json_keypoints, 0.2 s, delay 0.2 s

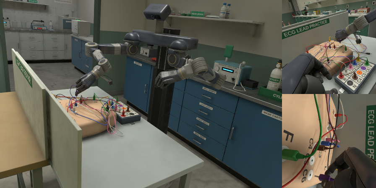R 627 -118 134, 43 -56 -71, 79 61 0, 1, tips 15 35 125, 16 58 126, 7 45 63, -10 43 56, -22 41 51. L 416 324 259, -18 -50 -85, -75 63 -21, 11, tips 15 -28 125, 15 -65 126, 7 -43 74, -10 -41 66, -21 -39 60. Base. Camera 1359 940 590, -74 -58 -33, -64 76 10
{"right": {"points": [574.6, -50.6, 218.6, 618.3, -124.2, 133.8, 635.0, -111.3, 133.9], "thumb": [14.9, 35.4, 124.6], "index": [15.7, 58.1, 126.1], "middle": [6.7, 44.9, 62.5], "ring": [-10.0, 42.9, 55.6], "little": [-21.6, 41.4, 50.7]}, "left": {"points": [437.9, 384.0, 360.5, 404.4, 334.1, 255.5, 427.5, 314.7, 261.9], "thumb": [14.8, -28.4, 124.6], "index": [15.0, -65.2, 125.6], "middle": [6.6, -43.3, 73.9], "ring": [-9.9, -40.7, 66.2], "little": [-21.1, -39.2, 59.5]}, "base": [0.0, 0.0, 0.000]}

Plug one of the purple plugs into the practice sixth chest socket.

{"right": {"points": [573.3, -52.5, 215.3, 617.2, -124.1, 129.1, 633.1, -111.9, 129.3], "thumb": [16.8, 48.6, 120.5], "index": [18.5, 44.2, 121.3], "middle": [6.7, 44.8, 63.1], "ring": [-10.0, 42.9, 55.3], "little": [-21.2, 41.4, 50.8]}, "left": {"points": [438.0, 383.9, 360.5, 404.4, 334.0, 255.5, 427.7, 314.3, 262.0], "thumb": [15.1, -29.0, 124.6], "index": [14.8, -64.9, 125.7], "middle": [6.5, -43.3, 74.0], "ring": [-9.9, -40.8, 65.7], "little": [-21.7, -38.9, 59.6]}, "base": [0.0, 0.1, 0.000]}
